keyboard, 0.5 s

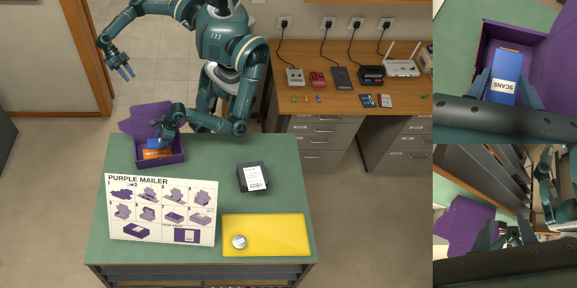R -404 1239 1307, 57 66 -49, 42 27 86, 40. L -231 1280 940, -47 88 -9, -19 0 98, 51. Base. Camera 2269, 2 81 59, 100 -2 0

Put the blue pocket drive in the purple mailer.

L> a12 f39 w5 x13
